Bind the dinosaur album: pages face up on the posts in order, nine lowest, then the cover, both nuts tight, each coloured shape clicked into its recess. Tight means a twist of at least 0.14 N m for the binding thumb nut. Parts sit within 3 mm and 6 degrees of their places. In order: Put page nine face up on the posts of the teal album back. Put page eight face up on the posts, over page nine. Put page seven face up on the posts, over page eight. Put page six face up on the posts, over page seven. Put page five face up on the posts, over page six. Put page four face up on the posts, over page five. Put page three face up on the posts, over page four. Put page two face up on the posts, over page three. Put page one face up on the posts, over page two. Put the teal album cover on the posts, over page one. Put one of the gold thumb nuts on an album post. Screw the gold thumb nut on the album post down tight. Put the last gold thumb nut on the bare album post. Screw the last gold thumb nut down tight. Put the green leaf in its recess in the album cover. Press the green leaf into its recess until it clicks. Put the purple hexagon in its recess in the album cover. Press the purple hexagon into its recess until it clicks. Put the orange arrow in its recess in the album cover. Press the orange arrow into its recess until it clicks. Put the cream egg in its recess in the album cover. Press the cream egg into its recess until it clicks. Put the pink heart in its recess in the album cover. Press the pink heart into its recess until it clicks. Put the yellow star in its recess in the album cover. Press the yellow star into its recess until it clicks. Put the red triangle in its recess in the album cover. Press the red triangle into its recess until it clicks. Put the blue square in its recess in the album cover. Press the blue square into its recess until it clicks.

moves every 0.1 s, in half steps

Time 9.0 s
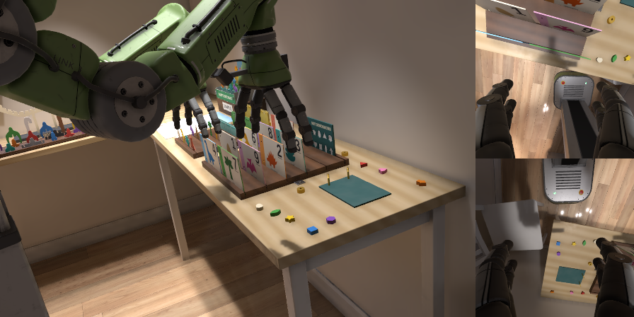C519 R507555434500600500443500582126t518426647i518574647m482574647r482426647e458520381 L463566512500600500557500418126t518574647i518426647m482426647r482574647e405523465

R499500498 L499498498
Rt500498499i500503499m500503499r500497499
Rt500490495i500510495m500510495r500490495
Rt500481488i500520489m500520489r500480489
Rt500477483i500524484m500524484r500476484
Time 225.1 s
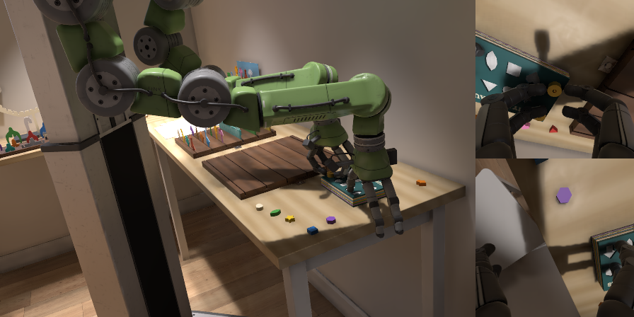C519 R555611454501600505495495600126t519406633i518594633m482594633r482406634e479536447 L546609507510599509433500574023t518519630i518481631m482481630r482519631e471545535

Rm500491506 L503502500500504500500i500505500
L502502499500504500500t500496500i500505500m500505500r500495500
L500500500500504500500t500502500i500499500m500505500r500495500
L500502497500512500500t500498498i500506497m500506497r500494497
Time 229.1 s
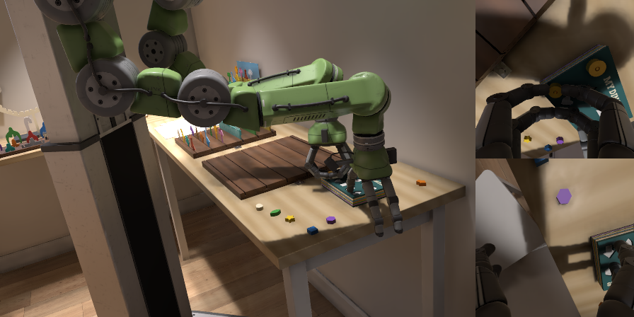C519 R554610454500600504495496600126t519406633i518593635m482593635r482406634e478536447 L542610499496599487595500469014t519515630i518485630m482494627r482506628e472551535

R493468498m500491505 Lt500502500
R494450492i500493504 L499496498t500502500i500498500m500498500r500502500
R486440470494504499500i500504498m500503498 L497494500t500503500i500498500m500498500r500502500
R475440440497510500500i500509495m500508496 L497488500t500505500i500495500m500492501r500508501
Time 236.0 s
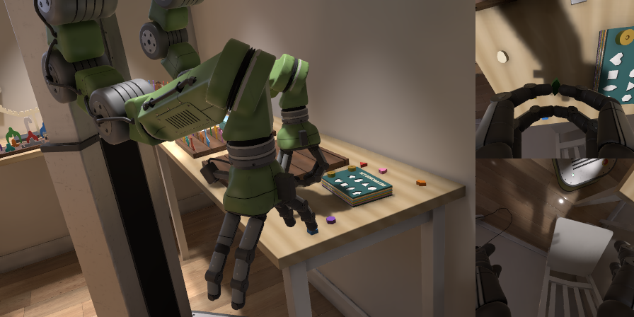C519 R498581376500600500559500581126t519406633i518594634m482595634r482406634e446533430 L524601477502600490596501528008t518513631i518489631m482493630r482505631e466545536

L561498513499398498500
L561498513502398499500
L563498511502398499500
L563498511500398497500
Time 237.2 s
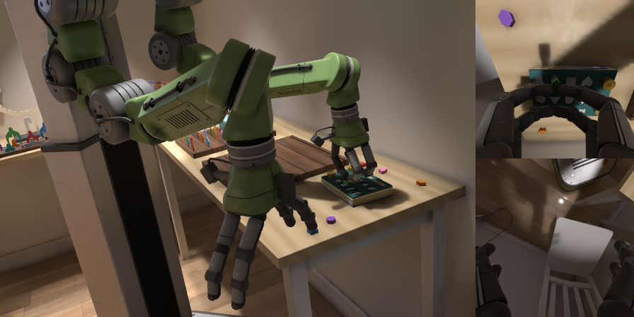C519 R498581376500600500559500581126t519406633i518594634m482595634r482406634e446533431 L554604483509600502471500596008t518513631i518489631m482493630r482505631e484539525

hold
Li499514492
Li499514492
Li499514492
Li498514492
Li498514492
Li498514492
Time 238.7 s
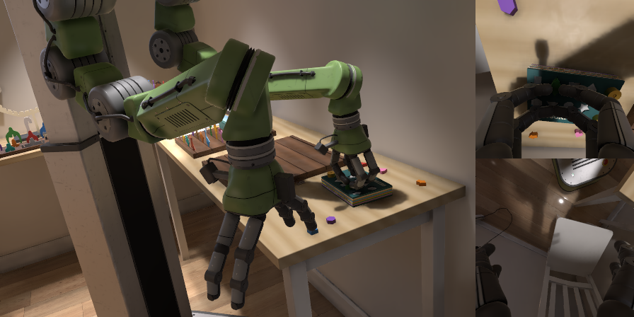C519 R498581376500600500559500581126t519406633i518594634m482595634r482406634e445532431 L554608484509600504459500591008t518513631i518489631m482493630r482505631e485539524

Li498514492
Lt500495497i499507496m500507496r500493496
L498502501t500499500i500501500m500501500r500499500
L498500501t500501500i500499500m500499500r500501500
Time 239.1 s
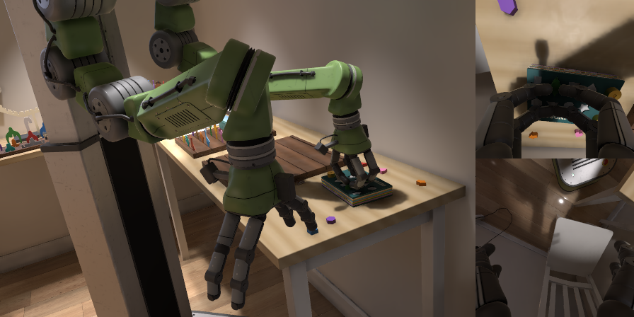C519 R498581376500600500559500581126t519406633i518594634m482595634r482406634e445532431 L554608484508600504459500591008t518513631i518489631m482493631r482505631e485539524

Lt500502500i500498500m500498500r500502500
L498494501t500503500i500497500m500498499r500502499
L498488501t500504500i500496500m500495500r500505500
L498486501500500497500t500502500m500494500r500508500
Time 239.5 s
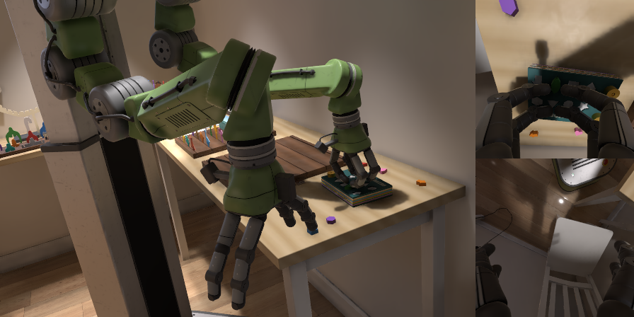C519 R498581376500600500559500581126t519406633i518594634m482595634r482406634e445532431 L554607484509600504459500591015t518516631i518486631m482489631r482509631e485539524

L498490504504500492500t500500499
L498492504504500492500
hold
hold
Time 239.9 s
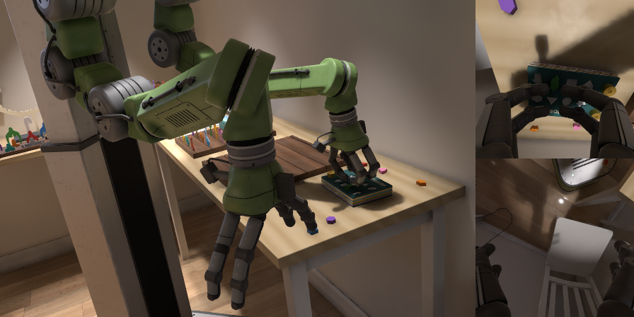C519 R498581376500600500559500581126t519406633i518594634m482595634r482406634e445532431 L554606484513599506459500591015t518516630i518484631m482486631r482514631e483539525

hold
L501504502498500504500t500494501i500506500m500505500r500494500
L501506502497500505500
L501506502497500505500m500505500
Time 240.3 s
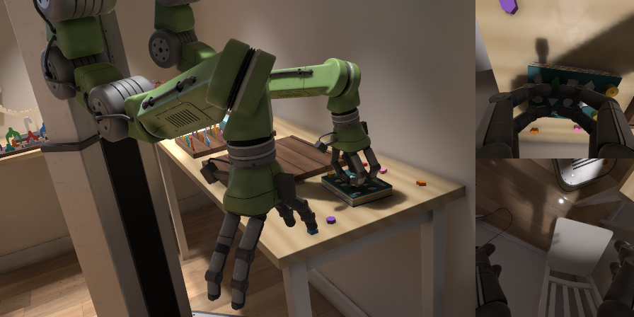C519 R498581376500600500559500581126t519406633i518594634m482595634r482406634e445532431 L554606484511599505459500591008t518512631i518488631m482488631r482511631e484539524

L500506503t501496500i500506500m500505500r500494500
L500504503t501496500i500506500m500505500r500495500
L497506502m500505500
L497512502t500498499i500501499m500502499r500499499
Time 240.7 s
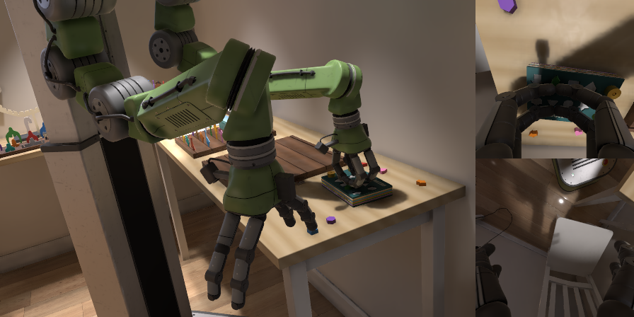C519 R498581376500600500559500581126t519406633i518594634m482595634r482406634e445532431 L554608484509599504459501591000t519507631i518494631m482493632r482506632e485539524

L497520502t500494495i500511493m500511493r500489492
L495530504t500487490i500521484m500522483r500477482
L493536508t500481485i500529475m500530472r500469471
L493534508
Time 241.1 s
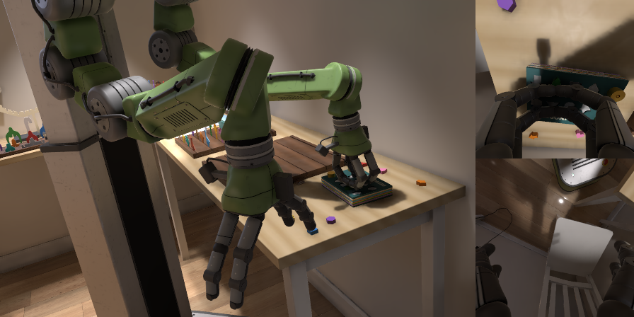C519 R497581376500600500559500581126t519406633i518594634m482595634r482406634e446532431 L555609484510599502460502591000t519506627i518494628m482495630r482505630e485539524

Lr500470473
Li500530477m500529474
hold
L492530506t500481487r500471473
L494516505t500488493i500521486m500521483r500479482
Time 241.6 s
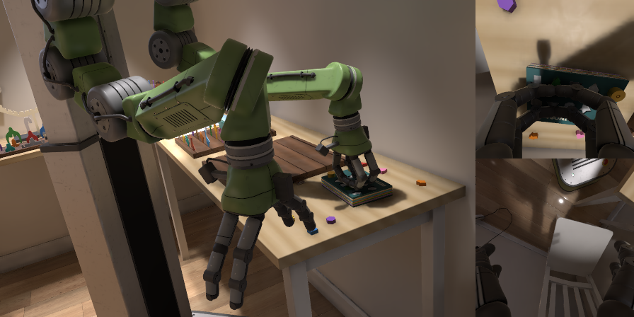C519 R497581376500600500559500581126t519406633i518594634m482595634r482406634e446532431 L555609484509600502460502591000t519506627i518494628m482495630r482504630e485539524

L495496504504500499500t500501500i500503497m500503495r500498495
L494472499504502499500t500511503i500489502m500489500r500512500
L490452490502510499500t500513503i500487502m500487501r500514501
L469458455500536497500t500510503
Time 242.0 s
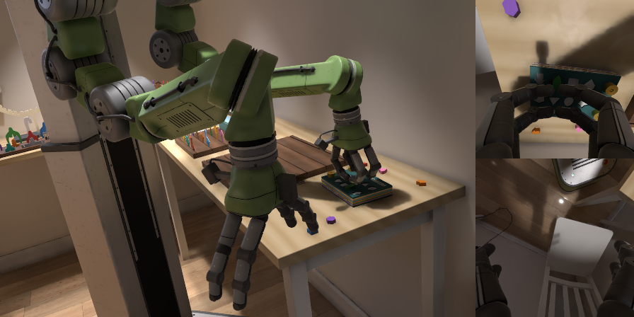C519 R498581376499600500559500581126t519406633i518594634m482595634r482406634e446532431 L554604483509600504462500593010t519514630i518488629m482488629r482512629e484538524

L448480422502564499500t499504501
L437492402500580500500
L439500401500582500500
L449518417500568500500
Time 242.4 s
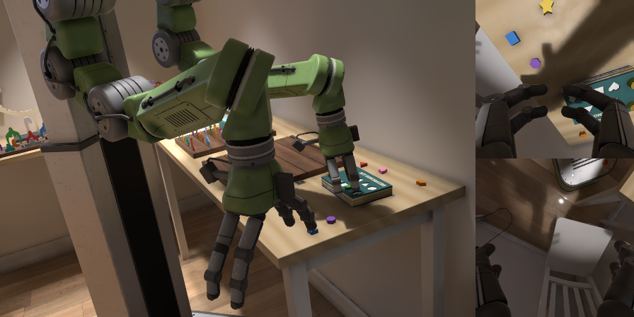C519 R498581376500600500559500581126t519406633i518594634m482595634r482406634e445532431 L542601464511599499515499599020t518518631i518482630m482482630r482518630e482538520

L464532442498548501500
L479540471498526501500
L494538492
L500524503
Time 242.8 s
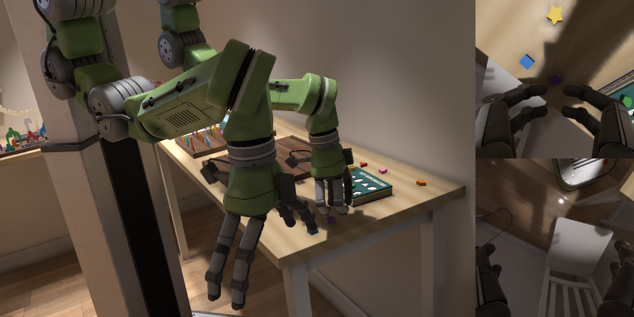C519 R498581376500600500559500581126t519406633i518594634m482595634r482406634e445532431 L537609455510599497537499593020t518518631i518482630m482482630r482518630e482540517

hold
L500500503
L498500501
hold
hold
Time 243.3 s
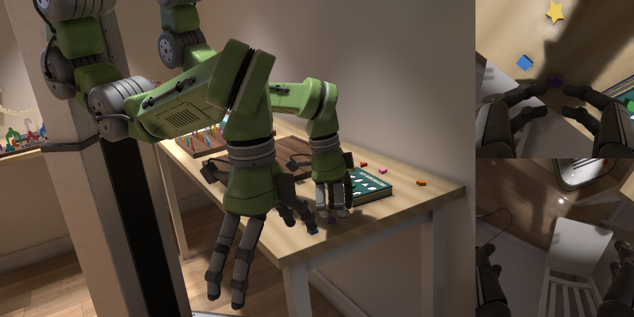C519 R498581376500600500559500581126t519406633i518594634m482595634r482406634e445532431 L537610455510599497537500593020t518518631i518482630m482482630r482518630e482541517

hold
hold
hold
L500498503
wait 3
Re498490501 L498516501498508501500e502492499
Re500488500 L498530501498512501500e503498498
L498522504500508500500
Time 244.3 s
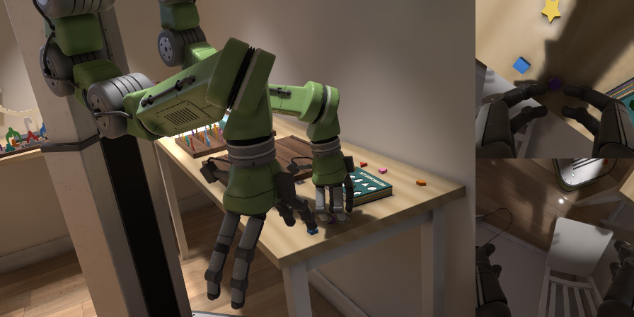C519 R498581376500600500559500581126t519406633i518594634m482595634r482406634e445530431 L537613455509600496540500591020t518518631i518482630m482482630r482518630e483540517

L498508504
hold
hold
L498500501t500496499i500502500m500502500r500497500
Lt500494499i500505500m500504500r500495500
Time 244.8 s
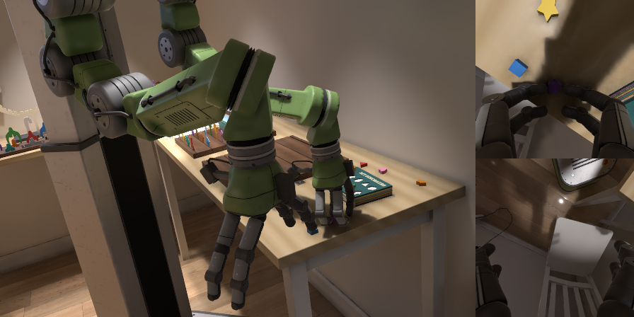C519 R498581376500600500559500581126t519406633i518594634m482595634r482406634e445530431 L537615455509599496542500591020t518518631i518482630m482482630r482518630e483540517

L498500501t500494500
Li500505500m500504500r500495500
Lt500502500i500499500m500504500r500495500
Lm500504500r500495500
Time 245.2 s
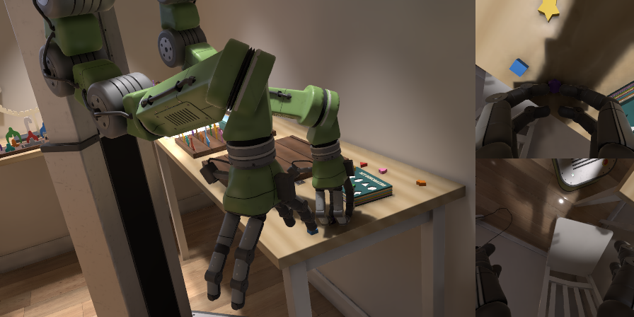C519 R498581376500600500559500581126t519406633i518594634m482595634r482406634e445530431 L537614455509599496542500591013t518514631i518485631m482487630r482512631e483540517

Li500499500m500504501r500495500
Lm500505500r500495500
Lm500505500r500495500
Lm500505500
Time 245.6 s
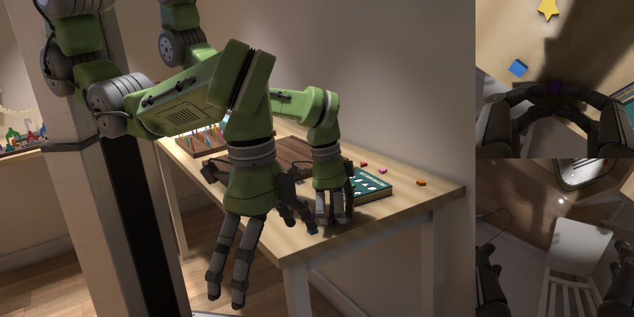C519 R498581376500600500559500581126t519406633i518594634m482595634r482406634e445530431 L537615455509600496542500591016t518516630i518484631m482492631r482507631e483540517

L498496501t500498500i500503499m500502499r500498499
Lt500494498i500508497m500506496r500494496
L500496503t500494500i500505500m500503499r500498499
L500494503t500499500i500501500m500501500
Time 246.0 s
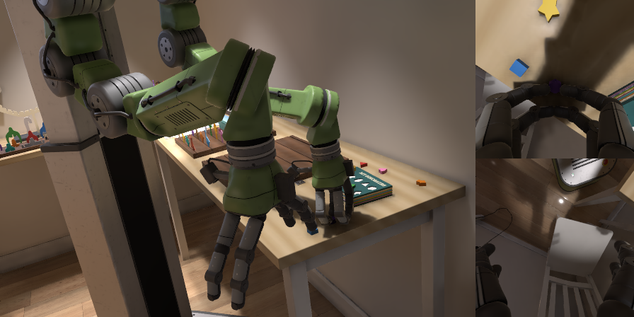C519 R498581376500600500559500581126t519406633i518594634m482595634r482406634e445530431 L537614455509599496542500591013t518514630i518486630m482493630r482505630e483540517

L500488503t500496498i500506497m500505497r500495497
L498470501t500494496i500511493m500510494r500490494
L504448505500498500500t500492495i500513492m500513492r500487492
L523438523500482500500
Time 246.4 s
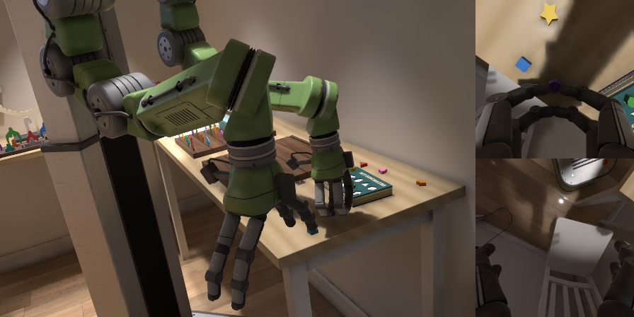C519 R498581376500600500559500581126t519406633i518594634m482595634r482406634e445530431 L538608456509599496542500591012t518513631i518485631m482494630r482505630e482539517

L549444545500462500500t500491494i500514492r500487492
L573466562498444501500m500513492
L588488575500434500500
L592498580500432500500
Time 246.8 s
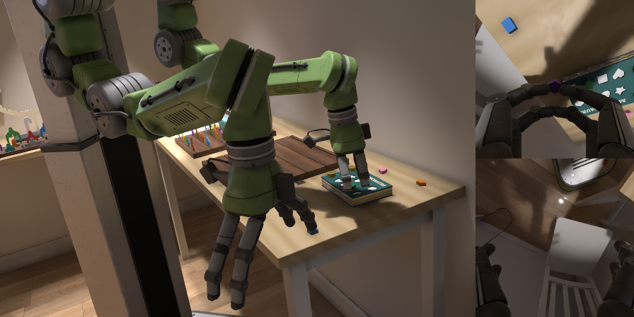C519 R498581376500600500559500581126t519406633i518594634m482595634r482406634e445530431 L552600468510600499505501600012t518513631i518485631m482494630r482505630e487535519

L584502573500436500500
L561510554502452499500
L533518532502472499500
L511514514502488499500
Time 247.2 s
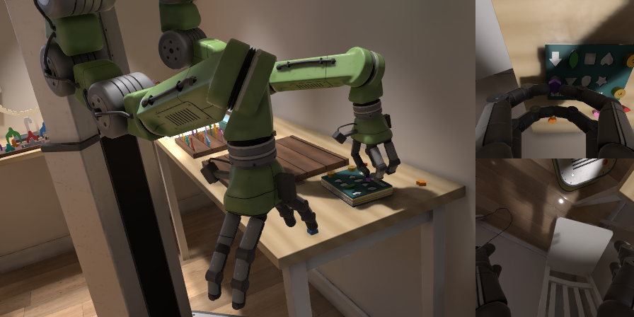C519 R498581376500600500559500581126t519406633i518594634m482595634r482406634e445530431 L566603480509600502470500595012t518513631i518485631m482494630r482505630e495534519

L502504503
hold
L498500501
hold
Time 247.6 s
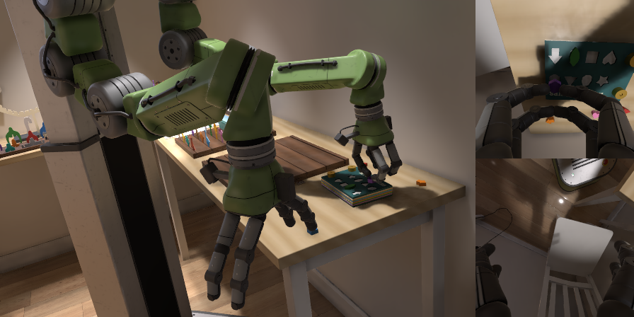C519 R498581376500600500559500581126t519406633i518594634m482595634r482406634e445530431 L566604480509600503469500595012t518513631i518485631m482494630r482505630e495534519

hold
hold
L498510501500496500500e503492498
L498520501500494500500
L498522501
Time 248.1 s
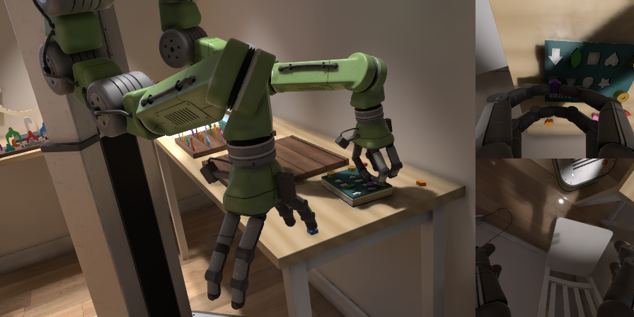C519 R498581376500600500559500581126t519406633i518594634m482595634r482406634e445530431 L566606480509600503467500594012t518513631i518485631m482494630r482505630e495533519

L497518502500498500500
L498508501
hold
hold
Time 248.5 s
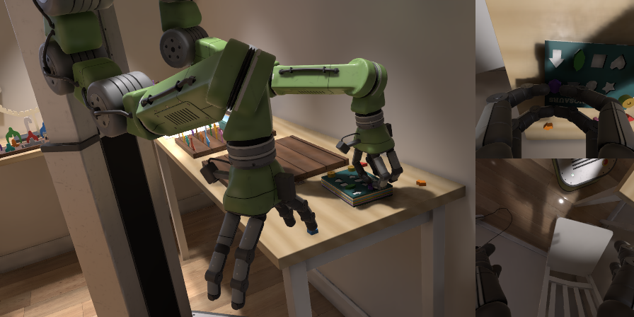C519 R498581376500600500559500581126t519406633i518594634m482595634r482406634e445530431 L566608480509600503466500594012t518513631i518485631m482494630r482505630e496534518

Lt500495497i500507496m500507496r500493496
L498500501t500501500i500501500m500501500r500499500
L498498501i500499500m500499500r500501500
L498496501t500502500i500498500m500498500r500502500
L498492501t500503500i500497500m500498499r500502499
L498486501t500505500i500494500m500491500r500510500
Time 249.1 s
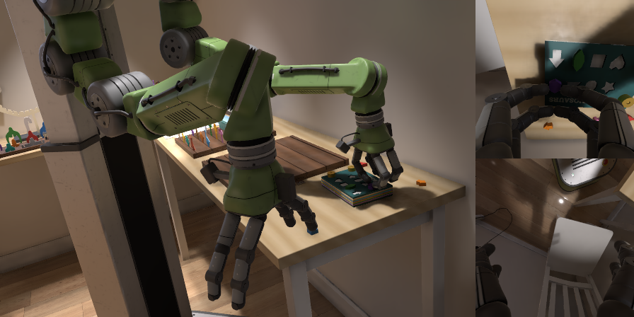C519 R498581376500600500559500581126t519406633i518594634m482595634r482406634e445530431 L566608480509600504466500594016t518515631i518484631m482492631r482507631e495534518

L498488501501500494500t501502500i500497500r500510500
L500492500501500492500i500499500
L498496501i500502500
L498496501500500497500
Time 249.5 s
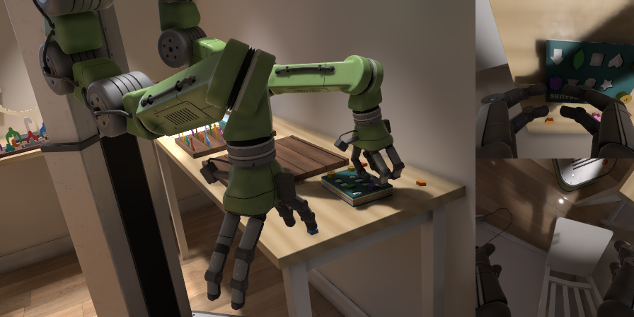C519 R498581376500600500559500581126t519406633i518594634m482595634r482406634e445530431 L566606480513599504466501594020t519518631i518481631m482484631r482516631e494534519

L498498501502500499500
hold
hold
hold
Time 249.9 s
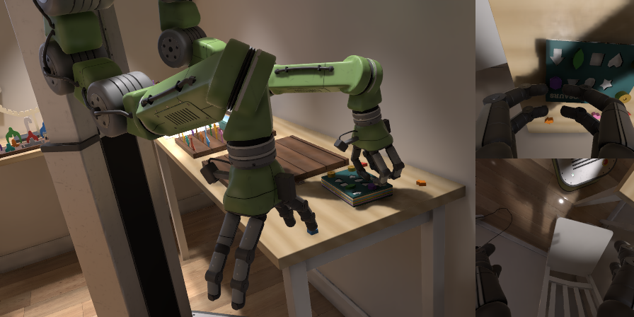C519 R498581376500600500559500581126t519406633i518594634m482595634r482406634e445530431 L566606480513599505466500594019t519517631i518483631m482483631r482517631e494534519

L500502503498500504500t500494500i500505500m500505500r500495500
L500506503496500508500
L501506502i500505500m500505500r500495500
L501506502500500503500t500496500i500505500m500505500r500495500
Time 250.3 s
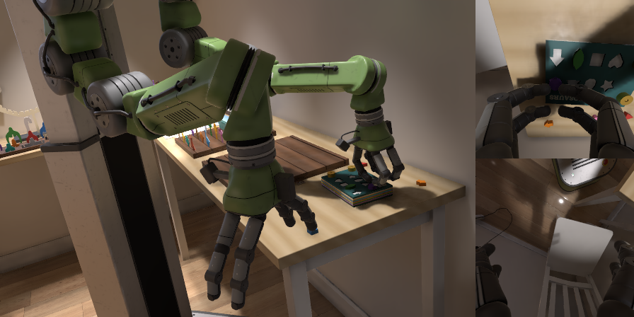C519 R498581376500600500559500581126t519406633i518594634m482595634r482406634e445530431 L566607480510599503466500594009t519512631i518487631m482487631r482513631e495533519

Lt500497500i500505500m500505500r500495500
L498504501t500497500i500505500m500505500r500495500
L497512502t500496500i500505500m500506500r500495500
L495520504t500496500i500505500r500495500
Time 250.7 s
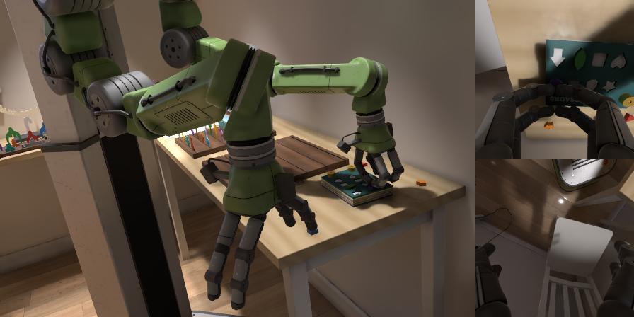C519 R498581376500600500559500581126t519406633i518594634m482595634r482406634e445530431 L567608480509600503466500594000t519508630i518493630m482493631r482507631e496534518

L494530505
L493538508t500502501i500500501m500502499r500498499
Lt500494496i500512493m500515489r500486490
Lt500486491i500522484m500525478r500476479
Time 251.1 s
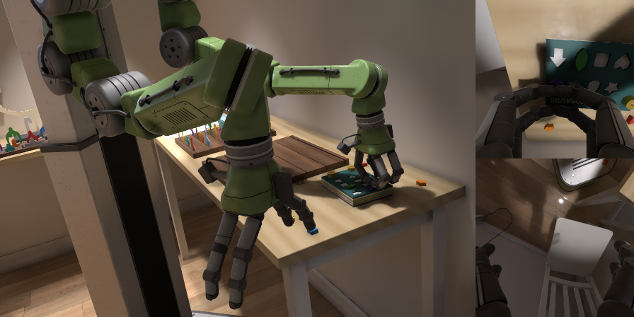C519 R497581376500600500559500581126t519406633i518594634m482595634r482406634e445530431 L567609480509600502466501594000t519506627i518494627m482494631r482506631e497534518

Lt500481488i500529478m500531470r500470471
Li500528479m500530472
Lt500483490i500527481r500471474
L494512505t500490494i500519488m500521482r500479483
